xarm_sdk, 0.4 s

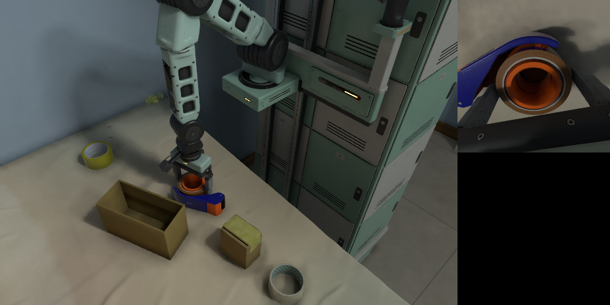R 545 -65 47, 0 0 -100, 28 -96 0, 105. Camera 936 568 844, -48 -56 -67, -76 65 -1
arm.set_servo_cartesian([545.3, -64.9, 46.6, 179.8, 0.1, 16.4])
arm.set_gripper_position(812)

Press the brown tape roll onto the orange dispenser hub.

arm.set_servo_cartesian([546.3, -65.1, 69.8, 179.8, 0.1, 16.4])
arm.set_gripper_position(611)
